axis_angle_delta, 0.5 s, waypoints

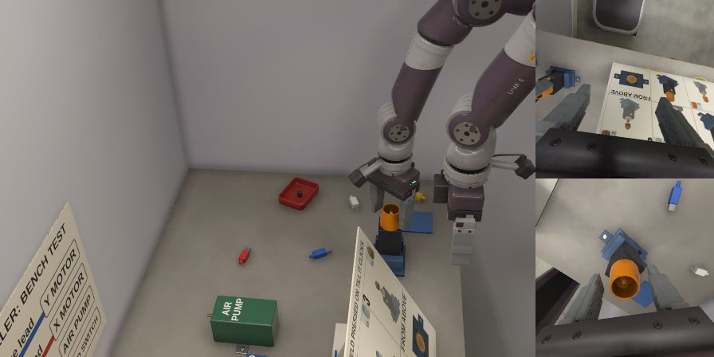R 440 -131 137, 0 0 -100, 77 -64 0, 64. L 336 99 298, 0 0 -100, 0 100 0, 94. Base. Camera 459 957 1088, 16 -77 -62, -99 -15 -7

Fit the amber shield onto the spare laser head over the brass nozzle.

right position: -0.2 0.0 3.0; rotation: 0.23 0.62 0.75 0.1; gripper: 7.5
left position: 0.0 0.0 0.0
base: 0.0 0.0 0.0
